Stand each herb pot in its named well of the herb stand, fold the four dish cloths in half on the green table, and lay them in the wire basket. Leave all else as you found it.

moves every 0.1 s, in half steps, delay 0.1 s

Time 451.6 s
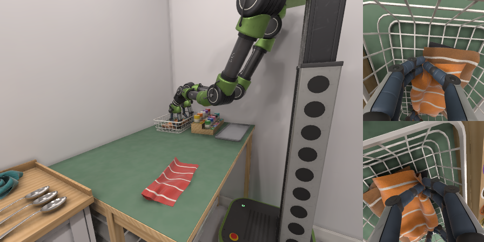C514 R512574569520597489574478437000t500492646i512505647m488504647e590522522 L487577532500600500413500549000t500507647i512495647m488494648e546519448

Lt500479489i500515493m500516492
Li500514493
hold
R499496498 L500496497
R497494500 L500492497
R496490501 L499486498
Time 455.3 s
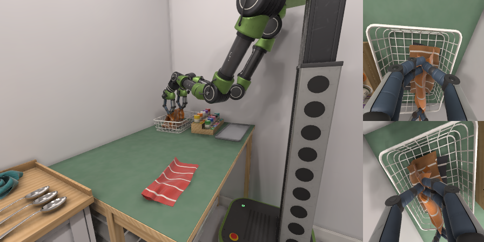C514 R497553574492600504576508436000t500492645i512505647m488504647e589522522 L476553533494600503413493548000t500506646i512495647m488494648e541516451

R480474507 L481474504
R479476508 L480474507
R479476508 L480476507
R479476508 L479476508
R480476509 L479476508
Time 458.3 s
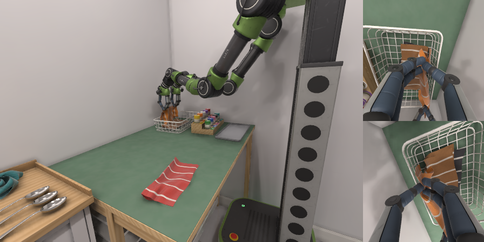C514 R485550579491599505576510436000t500492645i512505647m488504647e579516527 L468547536494600503413493549000t500505646i512496646m488494648e535510456

R506528498 L509526496500500497500
R510526497499500496500 L513526494
R515526494498500494500 L513526494499500496500
R520528493497500492500 L514528492498500497500
R523528491497500492500 L517528493497500495500
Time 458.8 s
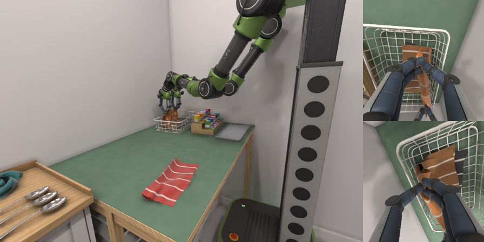C514 R486556579494600503576507436000t500492646i512505647m488504647e580516527 L470554536496600502413495548000t500505646i512496646m488494648e537512455

R525526490496500491500 L519530492497500495500
R525524490496500491500 L519528492498500494500
R525524490494500492500 L517528490498500494500
R525526487494500492500 L517528490
R527526486496500491500 L517528490497500495500
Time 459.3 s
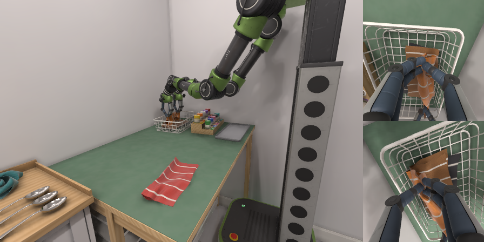C514 R491562577500600500577500436000t500492646i512505647m488504647e582518526 L473560534500600500413500549000t500505646i512496646m488494648e538513454

R528524488496500491500 L520526491497500495500
R530522486496500491500 L520524491497500495500
R530520486496500491500 L520522491498500494500
R530518486496500491500 L520522491498500494500
R530518486496500491500 L522522489498500494500
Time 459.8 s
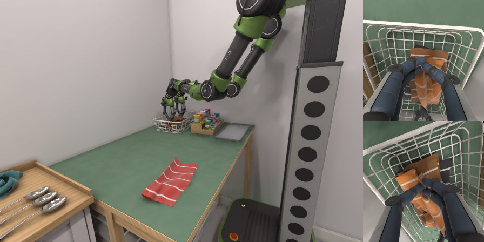C514 R497567575506600497576493436000t500492646i512505647m488504647e583519525 L477566533503600498413504549000t500505646i512496646m488494648e539514453

R530518486496500491500 L522522489498500494500
R530518484497500492500 L522520489497500495500
R528516485495500493500 L522518489497500495500
R527512486495500493500 L519516489497500495500
R525510487495500493500 L519514489
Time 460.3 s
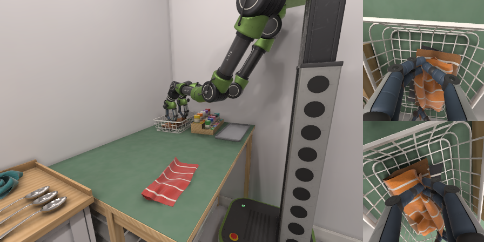C514 R503571572512599494576487436000t500492646i512505647m488504647e586520524 L481570531507600496413508548000t500505646i512496646m488494648e540515452

R525510487497500492500 L517512490499500496500
R525510487497500492500 L517512490499500496500
R525508487497500492500 L517512490498500494500
R524506488497500492500 L517510490
R521506488497500492500 L516508491498500497500
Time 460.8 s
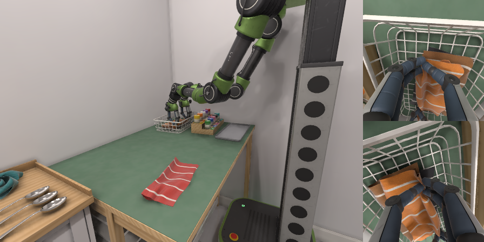C514 R508574570517598491575481437000t500492646i512505647m488504647e588522523 L485573529511599495413512548000t500505646i512496646m488494648e542516451

L511506495
R508502494
hold
hold
hold
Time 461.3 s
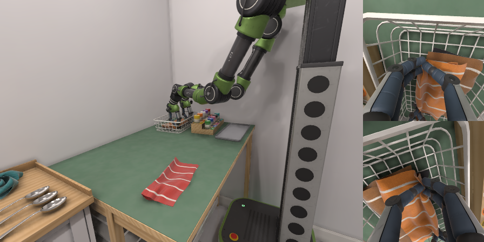C514 R511575569520597490574478437000t500492646i512505647m488504647e589522522 L487575528512599494413514548000t500505646i512496646m488494648e542517450

hold
Rt500518491i500487494m500485493 Lt500481490
Rt500511494i500493496m500492495 Lt500488493i500507496m500509495
Rt500498498i500505499m500505498 L502496496t500503498i500495499m500497498
Rt500489500i500513500m500514499 Lt500513499i500487500m500489499
Rt500487501i500514501m500515500 Lt500515500i500486501m500487500
Ri500511501 L502498499i500489501
Rt500496500i500505500m500505500 Lt500505500i500495500m500495500
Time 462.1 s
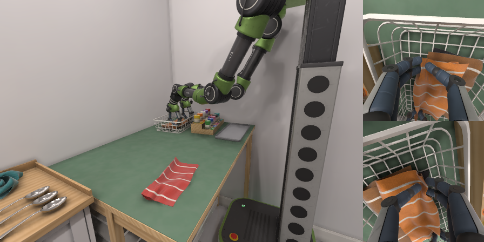C514 R511575569520597490574478437012t500484645i512514646m488514646e589522522 L487575528512599494413514548012t500515645i512486646m488486646e543517450

Rt500499500i500501500m500501500 Lt500501500m500499500
R502496499
hold
hold
L502496496
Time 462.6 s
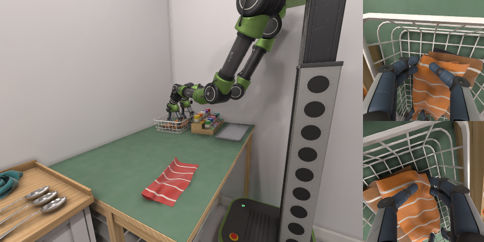C514 R511575569520597490574478437022t500480646i512519647m488519646e589522522 L487575528512599494413514548022t500520645i512481646m488481647e543517450

R502496496
hold
hold
hold
R503492498 L505492497499500498500
R505486497499500498500 L507488495498500497500
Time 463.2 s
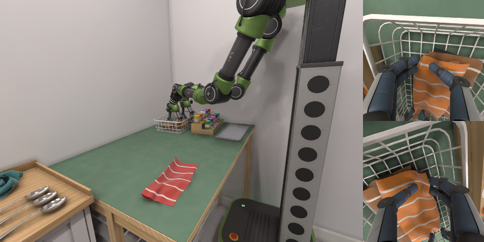C514 R511574568520597490574478437022t500480646i512519647m488519646e589522522 L487574528512599494413514548022t500520645i512481646m488481647e543517450

R507480495 L511482495498500494500
R507478495498500497500 L511480495498500494500
R507476495 L510478493498500494500
R507474495 L508476494
R505468497501500502500 L505468494500500500500
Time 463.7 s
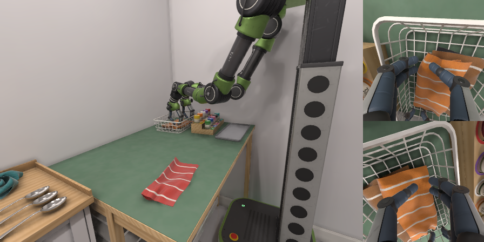C514 R512571568522597489574476437022t500480646i512519647m488519646e589522522 L489571527515599492414517548022t500520645i512481646m488481647e542517450

R502462496505500507500 L505460494502500506500
R501454494506500513500 L501452492504500509500
R499450491509500516500 L501450487505500511500
R492448486509500516500 L492450479505498511500
R488448479506500513500 L486452470504496509500
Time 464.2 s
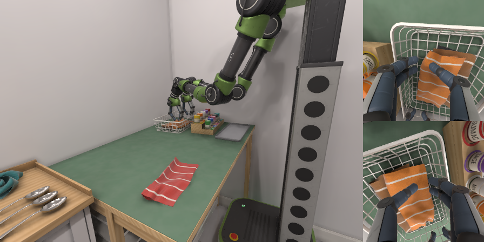C514 R512563567516598492575482437022t500480646i512519647m488519646e591523521 L490563526512599494413513548022t500520645i512481646m488481647e544518448

R482450474505500511500 L477458460503494508500
R480454468504500509500 L473464455502494506500
R479458466504500509500 L473466451501494504500
R479460466503500508500 L474468452501494504500
R483466473502500506500 L478474459502494503500
